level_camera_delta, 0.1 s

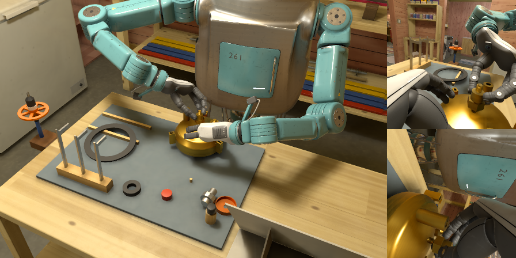R 21 674 892, 55 60 -59, 72 2 69, 13, tips 14 31 125, 21 59 125, 4 60 126. L 37 705 845, -24 66 71, 96 9 25, 66, tips 17 -6 125, 21 -87 125, 5 -87 125. Base. Camera 792, 1 64 77, 100 -1 0

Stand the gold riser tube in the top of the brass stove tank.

R499501500503500504487t500514496i500495498m501492497 L500506500500500499499t495498500i500500500m498499501
